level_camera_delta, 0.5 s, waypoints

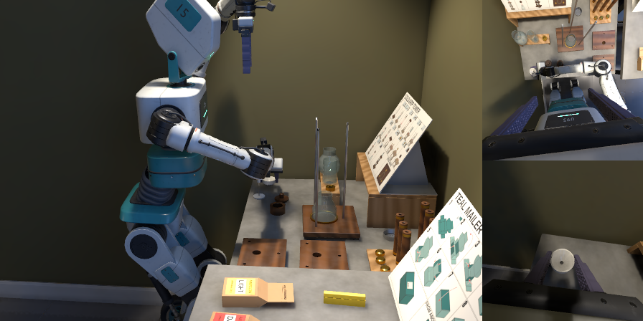R 94 798 1954, 10 71 70, 99 0 -13, 56. L 13 278 1706, 0 100 0, -5 0 -100, 128. Base. Camera 1555, -1 34 94, 100 3 0

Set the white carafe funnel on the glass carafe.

R528415370500569500494 L500500500 B500500500
